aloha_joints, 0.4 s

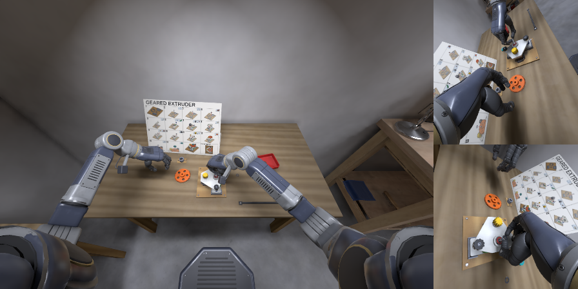R joints 31 32 -72 87 39 -61 -14, 470 4 85, 0 0 -100, 57 82 0, 4, tips 17 33 107, 18 59 108, 6 44 67, -10 42 60, -21 40 54. L joints 64 46 -70 80 76 -81 -65, 477 259 127, 0 0 -100, -35 94 0, 35, tips 15 -22 124, 24 -72 125, 6 -72 125, -10 -40 66, -21 -39 59. Torso joints 716. Base. Head 0 50. Camera 111 1 733, 64 0 -77, 0 -100 0
[1.118, 0.805, -1.220, 1.398, 1.335, -1.416, -1.142, 0.36, 0.015, -0.022, 0.124, 0.024, -0.072, 0.125, 0.006, -0.072, 0.125, -0.010, -0.040, 0.066, -0.021, -0.039, 0.059, 0.537, 0.564, -1.257, 1.522, 0.688, -1.065, -0.250, 0.04, 0.017, 0.033, 0.107, 0.018, 0.059, 0.108, 0.006, 0.044, 0.067, -0.010, 0.042, 0.060, -0.021, 0.040, 0.054, 0.716, 0.000, 0.000, 0.000, 0.000, 0.873]

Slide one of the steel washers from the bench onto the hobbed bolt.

[1.118, 0.805, -1.220, 1.398, 1.335, -1.416, -1.142, 0.36, 0.015, -0.022, 0.124, 0.024, -0.072, 0.125, 0.006, -0.072, 0.125, -0.010, -0.040, 0.065, -0.021, -0.039, 0.059, 0.543, 0.568, -1.270, 1.518, 0.692, -1.055, -0.248, 0.00, 0.017, 0.035, 0.106, 0.018, 0.056, 0.106, 0.006, 0.044, 0.067, -0.010, 0.042, 0.060, -0.021, 0.040, 0.054, 0.716, 0.000, 0.000, 0.000, 0.000, 0.873]
